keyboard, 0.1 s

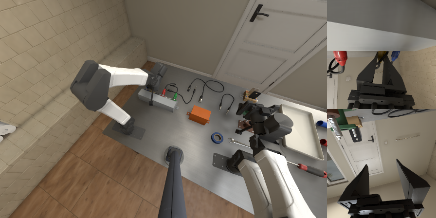R 446 485 311, 26 10 96, -97 4 25, 75. L -72 568 516, -5 71 71, -95 -25 18, 18. Camera 630, 0 85 52, 100 0 0

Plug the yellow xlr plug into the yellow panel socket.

L> d1 w1 z13
